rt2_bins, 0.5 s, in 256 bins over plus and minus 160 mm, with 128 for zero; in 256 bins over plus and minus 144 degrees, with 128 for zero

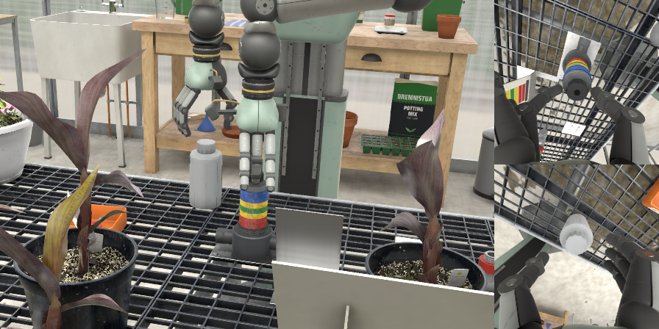R 353 -164 944, -1 0 -100, 59 -81 -1, 86, tips 0 -52 145, 23 51 147, 0 51 147, -23 51 147. L 553 -5 924, 0 0 -100, -97 -25 0, 42, tips 0 31 145, 23 -103 129, 0 -29 147, -23 -98 133. Base. Camera 1621 217 1337, -92 -20 -34, -23 97 4

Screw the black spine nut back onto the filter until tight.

0 128 128 128 128 128 128 81 128 128 128 128 128 128 128 128 128 128 128 128 127 128 128 128 128 128 217 128 118 128 128 128 128 128 138 128 128 128 128 128 128 128
